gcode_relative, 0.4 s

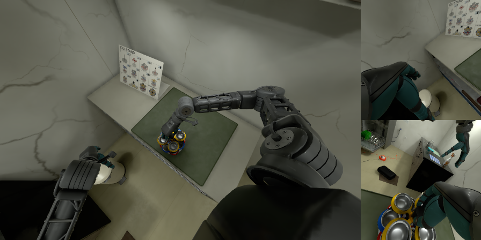R 392 -195 1013, -1 -1 -100, 27 96 -1, 24, tips 16 27 124, 24 66 125, 7 67 125, -10 42 57. L 526 102 1107, 0 0 -100, -100 0 0, 96, tips 15 12 123, 21 -106 124, 4 -106 125, -13 -107 122. Base. Camera 201 -48 1673, 29 -35 -89, -76 -65 0

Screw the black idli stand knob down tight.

T1 G91 G1 X-0.4 Y0.8 Z-0.2 A-0.1 B0.2 C-41.4 S9.2
T1 M100 (ring) 0.0 0.8 -1.6
